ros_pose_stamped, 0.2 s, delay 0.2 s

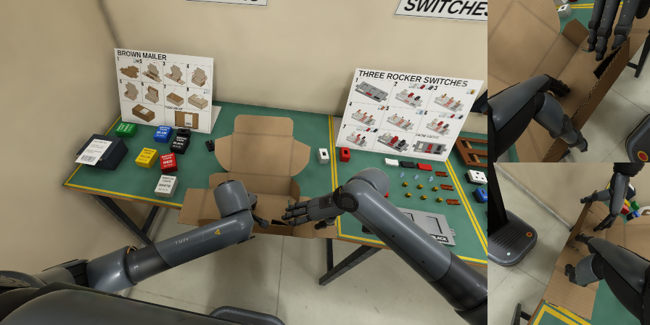R 424 -170 864, -1 -26 -97, 1 97 -26, 74, tips 21 57 116, 33 140 100, 6 155 99, -22 144 96. L 416 66 852, -22 12 -97, -94 23 24, 96, tips 17 12 122, 29 -103 124, 6 -105 124, -18 -104 121. Base. Head 10 52. Camera 122 12 1514, 61 11 -79, 17 -98 0
right_pose: {position: {x: 0.4244, y: -0.1699, z: 0.8639}, orientation: {x: -0.005, y: -0.992, z: 0.129, w: 0.005}}
right_gripper: {position: 0.0742}
right_thumb: {thumb_x: 0.0208, thumb_y: 0.0566, thumb_z: 0.1156}
right_index: {index_x: 0.0330, index_y: 0.1399, index_z: 0.0995}
right_middle: {middle_x: 0.0056, middle_y: 0.1548, middle_z: 0.0988}
right_ring: {ring_x: -0.0219, ring_y: 0.1444, ring_z: 0.0963}
left_pose: {position: {x: 0.4158, y: 0.0658, z: 0.8515}, orientation: {x: 0.610, y: -0.783, z: -0.113, w: 0.050}}
left_gripper: {position: 0.0960}
left_thumb: {thumb_x: 0.0170, thumb_y: 0.0122, thumb_z: 0.1221}
left_index: {index_x: 0.0288, index_y: -0.1033, index_z: 0.1242}
left_middle: {middle_x: 0.0056, middle_y: -0.1055, middle_z: 0.1239}
left_ring: {ring_x: -0.0177, ring_y: -0.1039, ring_z: 0.1209}
base: {forward: 0.0000, left: 0.0000, turn_left: 0.000}
head: {pan: 0.175, tilt: 0.907}

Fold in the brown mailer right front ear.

right_pose: {position: {x: 0.4081, y: -0.1798, z: 0.8677}, orientation: {x: -0.020, y: -0.994, z: 0.105, w: 0.007}}
right_gripper: {position: 0.0776}
right_thumb: {thumb_x: 0.0213, thumb_y: 0.0567, thumb_z: 0.1160}
right_index: {index_x: 0.0345, index_y: 0.1485, index_z: 0.0884}
right_middle: {middle_x: 0.0056, middle_y: 0.1527, middle_z: 0.1012}
right_ring: {ring_x: -0.0219, ring_y: 0.1444, ring_z: 0.0961}
left_pose: {position: {x: 0.4115, y: 0.0664, z: 0.8429}, orientation: {x: 0.605, y: -0.783, z: -0.127, w: 0.065}}
left_gripper: {position: 0.0843}
left_thumb: {thumb_x: 0.0170, thumb_y: 0.0076, thumb_z: 0.1221}
left_index: {index_x: 0.0293, index_y: -0.1031, index_z: 0.1242}
left_middle: {middle_x: 0.0056, middle_y: -0.0995, middle_z: 0.1258}
left_ring: {ring_x: -0.0180, ring_y: -0.1044, ring_z: 0.1208}
base: {forward: 0.0000, left: 0.0000, turn_left: 0.001}
